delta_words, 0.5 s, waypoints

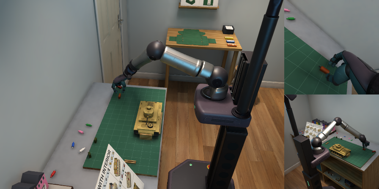R -158 945 1372, 0 100 -1, -100 0 8, 29, tips 15 25 124, 24 69 125, 6 69 125, -10 40 66, -21 39 60. Base. Camera 1010, 0 58 82, 100 0 0

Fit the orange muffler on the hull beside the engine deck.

R down 27 near 8 tipaway 1 close 1t500501500i500499500m500500500r500500500l501500500 B500500500
